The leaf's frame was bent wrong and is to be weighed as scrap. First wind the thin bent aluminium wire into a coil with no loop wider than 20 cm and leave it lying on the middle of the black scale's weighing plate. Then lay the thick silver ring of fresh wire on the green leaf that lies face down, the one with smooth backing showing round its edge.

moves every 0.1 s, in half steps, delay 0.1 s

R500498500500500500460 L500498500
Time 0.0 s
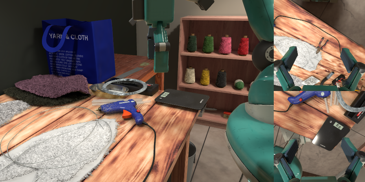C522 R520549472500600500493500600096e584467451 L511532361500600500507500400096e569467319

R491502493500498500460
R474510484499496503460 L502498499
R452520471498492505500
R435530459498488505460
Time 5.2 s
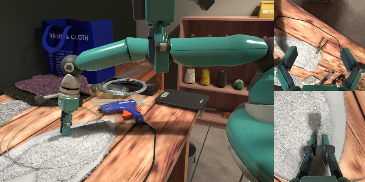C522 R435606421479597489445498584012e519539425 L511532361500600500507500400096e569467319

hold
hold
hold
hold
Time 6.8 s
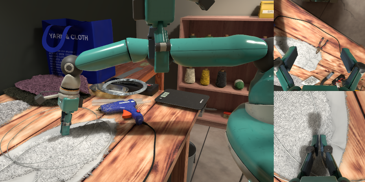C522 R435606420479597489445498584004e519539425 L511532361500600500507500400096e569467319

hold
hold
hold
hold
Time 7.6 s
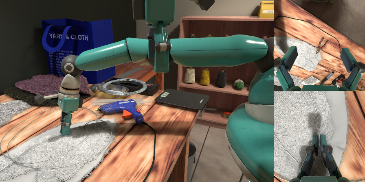C522 R435606420479597489445498584004e519539425 L511532361500600500507500400096e569467319

hold
hold
hold
hold
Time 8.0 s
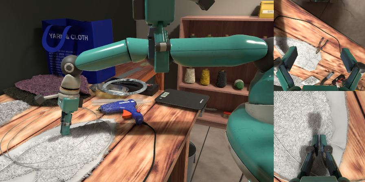C522 R435606420479597489445498584004e519539425 L511532361500600500507500400096e569467319

hold
hold
hold
hold
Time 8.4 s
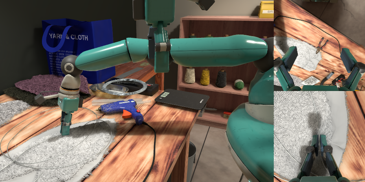C522 R435606420479597489445498584004e519539425 L511532361500600500507500400096e569467319

hold
hold
hold
hold
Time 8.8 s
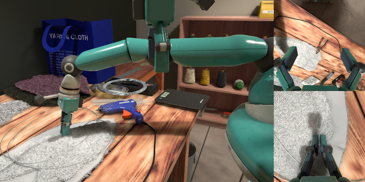C522 R435606420479597489445498584004e519539425 L511532361500600500507500400096e569467319

hold
hold
hold
hold
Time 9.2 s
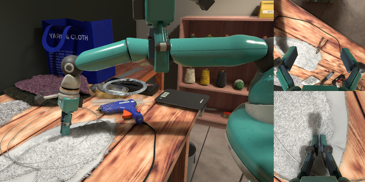C522 R435606420479597489445498584004e519539425 L511532361500600500507500400096e569467319

hold
hold
hold
hold
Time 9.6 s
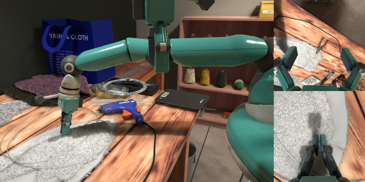C522 R435606420479597489445498584004e519539425 L511532361500600500507500400096e569467319

hold
hold
hold
hold
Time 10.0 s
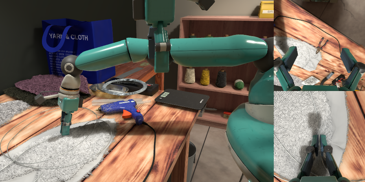C522 R435606420479597489445498584004e519539425 L511532361500600500506500400096e569467319

hold
R498506505503500501500
R498506505503500503500
hold
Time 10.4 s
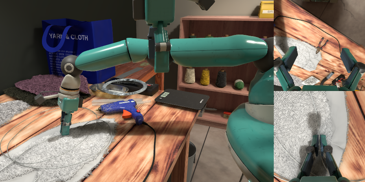C522 R435606421479597489445497584004e519540424 L511531361500600500507500400096e569467319

L499498503
hold
hold
R500506504
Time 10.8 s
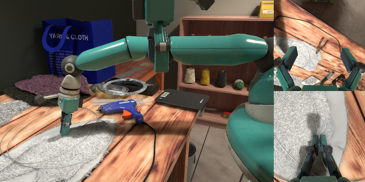C522 R435606421478597490445496584004e519537425 L511531361500600500507500400096e569467320

R500504504500500500500
hold
hold
hold
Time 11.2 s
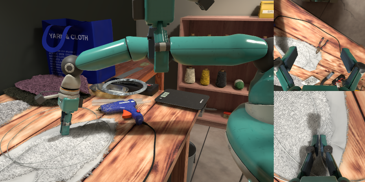C522 R435606421478597489445497584004e519538425 L511531361500600500507500400096e569467320

hold
R500502504
hold
hold
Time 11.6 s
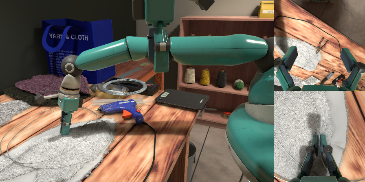C522 R435606421478597489445497584004e519538425 L511531361500600500507500400096e569467320

R500498500500500500500
hold
R501500502500500500495
hold
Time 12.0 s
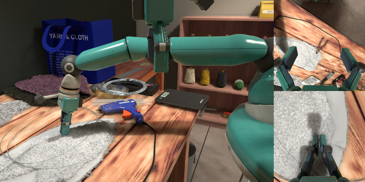C522 R435606421478597489445497584003e519538425 L511532362500600500507500400096e569467320

hold
R500498500
hold
hold
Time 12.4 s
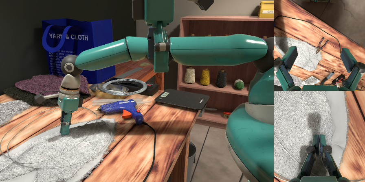C522 R435606421478597489445497584001e519538425 L511532362500600500507500400096e569467320

hold
R501498502500500500511
R501500502
R501502504
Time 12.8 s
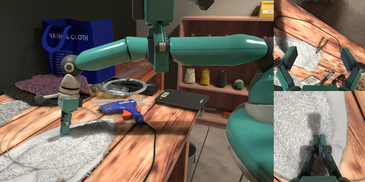C522 R435606421478597489445497584003e519538425 L511532361500600500507500400096e569467320

R501502502502500499500
R502502499
hold
hold
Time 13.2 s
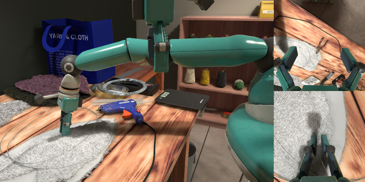C522 R435606421478597490445497584012e519540424 L511532361500600500507500400096e569467320

R502502499500500500494
R502502499500500500494
R502502499500500500494
hold
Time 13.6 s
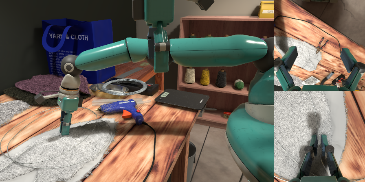C522 R435606421478597490445497584009e519539424 L511532361500600500507500400096e569467320

R501500502500500500495
hold
hold
hold
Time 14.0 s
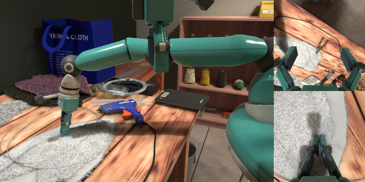C522 R435606421479597489445497584001e519539424 L511532361500600500507500400096e569467320

hold
hold
R503484501503500501500 L500498500502508506460
R502468499503500503500 L500498500504516511460
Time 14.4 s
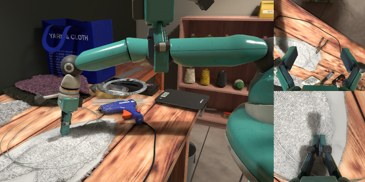C522 R435606421479597490445497584001e519539424 L511532362500600500506500400096e569467320

R504450488 L502496499507524517460
R508442477 L502496499508532520460
R509436473 L501494502509536524460
R509432468 L499494503508536525460
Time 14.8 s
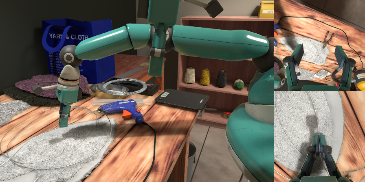C522 R436595418477597491445495584001e520528425 L511532361487599507485505401066e574464315

R513428463 L499496503506536528465
R516424457499500498500 L500496500506538528500
R519420456497502499500 L500494500505538528500
R522418453497506499500 L500494500503536529500
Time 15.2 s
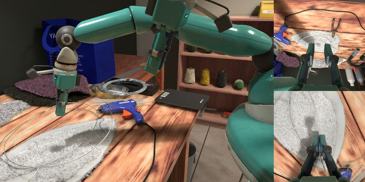C522 R438579409478597491446496584001e522516422 L510531362471594518456504410024e582462309

R527418453499508498500 L501494502504536531500
R530418452499508498500 L501494502502536532500
R532418451498510501500 L500494500500536532500
R535418452500512500500 L501496502500534532500
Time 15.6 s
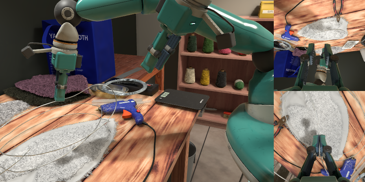C522 R444562399478597491451497587001e527504418 L510531362456585530433491426024e589461303

R537418453499514498500 L501496502500532532500
R537420453499514498500 L500494500498532533500
R533428459498518501500 L500494500496530534500
R527438466498524501500 L501496502496528534500
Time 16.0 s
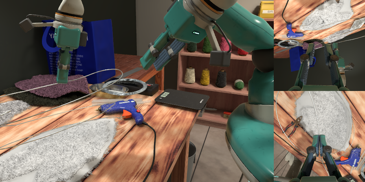C522 R452544388477597493461497592001e534493414 L510530362445572541422472445024e594461298

R522450474497530499500 L501496502494528535500
R518462480497534499500 L498496501494526535500
R513472490498540501500 L499496503495524532500
R510482498498546501500 L501496502493522533500
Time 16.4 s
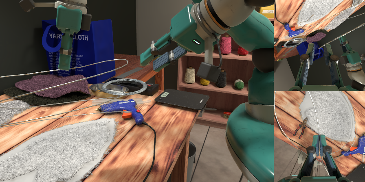C522 R456535383476597497480498598001e537488409 L509530363438560550422452461024e597461296

R507490502496552501500 L498494501494520535500
R506496504496554501500 L494494502493518533500
R505498507496552501500 L493496505493516533500
R505498507496552501500 L493496505493516533500
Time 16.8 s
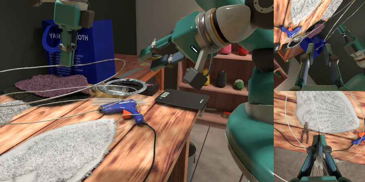C522 R458533384475597505523501597001e538487407 L508529363432545558433429477024e596461295

R505496507496554501500 L493496505495514530500
R506496504496554501500 L491496506495514530500
R508496503498554501500 L490496506495512530500
R508498503498554501500 L488496507494510528500
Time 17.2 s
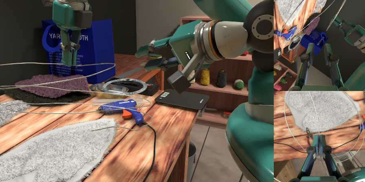C522 R459533385478597512560504580001e538489405 L506529365430531564450414487024e591462296

R510500498496554501500 L488498507496510527500
R515502494497552503500 L488496509496508527500
R520504490499552503500 L488496507495506526500
R523506489499554503500 L488498507497506525500
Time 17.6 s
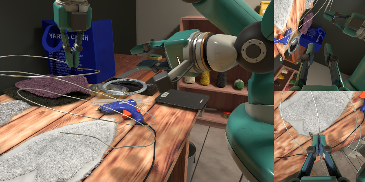C522 R461534384483597518587506549001e536491402 L503529366429519568468405494024e584464297

R524508484499554503500 L488504509498506522500
R525510482501554502500 L487512510497504519500
R527510481501552502500 L488520507497504514500
R529510480498552501500 L490526506498504512500
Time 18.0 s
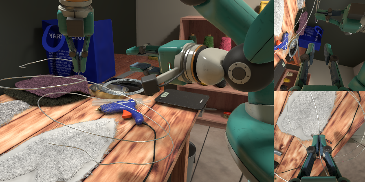C522 R466536381489597523598508515001e536492398 L501530368430511570482402497024e575466299

R529512480498550501500 L490532506497502510500
R527510481500546500500 L490536506497502510500
R527510481499544498500 L491534506499502509500
R527510481497542497500 L495532504498502507500
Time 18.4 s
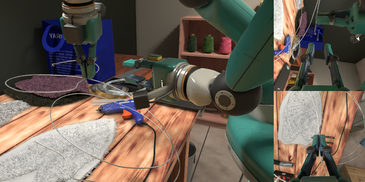C522 R472539376498597525596508474001e536494395 L498538370431506572491400499024e564472301

R527510481499538496500 L497526503499500509500
R526508483499534496500 L497520503500500511500
R525508482497532497500 L498512501499500509500
R521508483498530494500 L500504500498500507500
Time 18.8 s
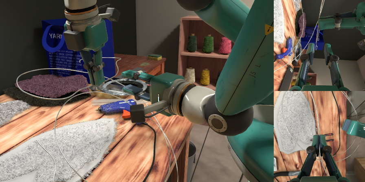C522 R478542372508597523585505448001e536495393 L497544370431501572498400500024e556478302

R515504490499520496500
hold
hold
hold
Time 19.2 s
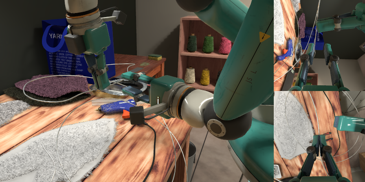C522 R480543370512597521578503438001e536496393 L497545370431500572500400500024e554479303

hold
hold
R502498499 L503496501
L503494501
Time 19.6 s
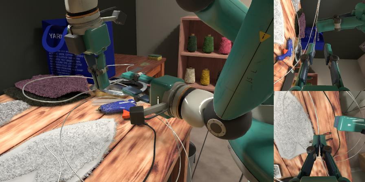C522 R480543370512597521578503438001e536496393 L496545370431500572500400500024e554479303

hold
hold
hold
hold
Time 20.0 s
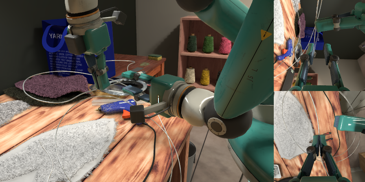C522 R480543370512597521578503438001e536496393 L497544370431500572500400500024e554479303

hold
hold
hold
hold
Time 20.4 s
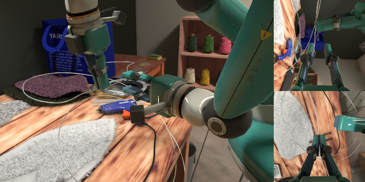C522 R480543370512597521578503438001e536496393 L497544370431500572500400500024e554479303

hold
hold
hold
hold
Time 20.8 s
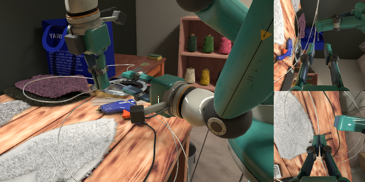C522 R480543370512597521578503438001e536496393 L497544370431500572500400500024e554479303

hold
hold
hold
hold
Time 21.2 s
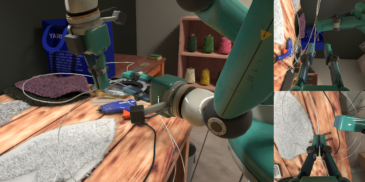C522 R480543370512597521578503438001e536496393 L497544370431500572500400500024e554479303

hold
hold
hold
hold
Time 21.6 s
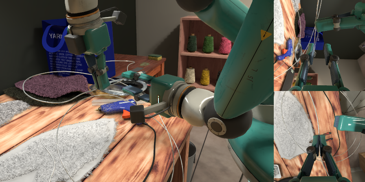C522 R480543370512597521578503438001e536496393 L497544370431500572500400500024e554479303

hold
hold
hold
hold
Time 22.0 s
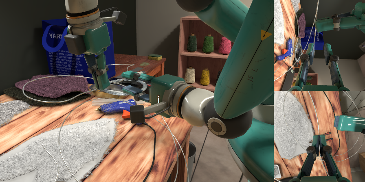C522 R480543370512597521578503438001e536496393 L497544370431500572500400500024e554479303

hold
hold
hold
hold
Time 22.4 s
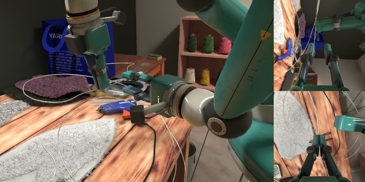C522 R480543370512597521578503438001e536496393 L497544370431500572500400500024e554479303

hold
hold
hold
hold
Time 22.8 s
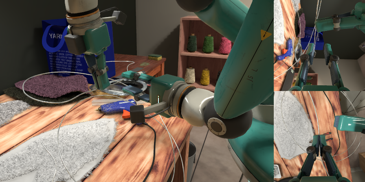C522 R480543370512597521578503438001e536496393 L497544370431500572500400500024e554479303

hold
hold
hold
hold
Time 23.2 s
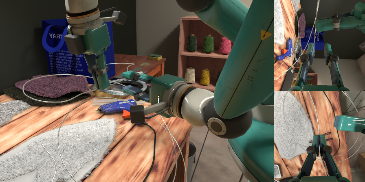C522 R480543370512597521578503438001e536496393 L497544370431500572500400500024e554479303

hold
hold
hold
hold
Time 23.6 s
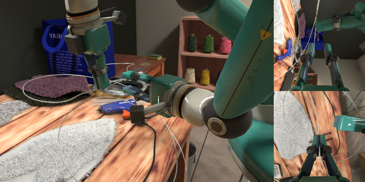C522 R480543370512597521578503438001e536496393 L497544370431500572500400500024e554479303

hold
hold
hold
hold
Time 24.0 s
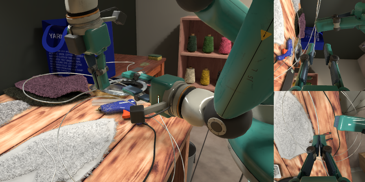C522 R480543370512597521578503438001e536496393 L497544370431500572500400500024e554479303

hold
hold
hold
hold
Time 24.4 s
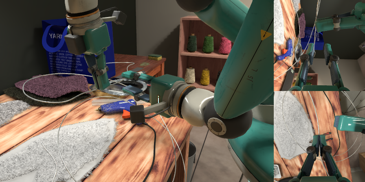C522 R480543370512597521578503438001e536496393 L497544370431500572500400500024e554479303

hold
hold
L489506515499500503500
L475514529
